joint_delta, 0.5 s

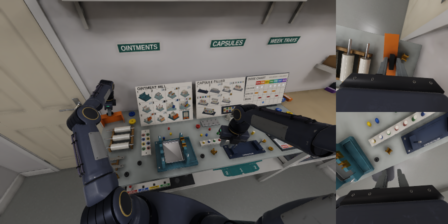R joints -9 15 -3 107 -22 62 17, 412 -218 176, 0 0 -100, 0 -100 0, 30. L joints 32 57 25 34 -53 87 102, 575 547 112, -11 21 -97, 88 47 0, 24. Torso joints 587. Base. Camera 54 16 705, 71 13 -69, 18 -98 0

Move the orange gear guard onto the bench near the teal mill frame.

L499502500495500502498476 B500500500
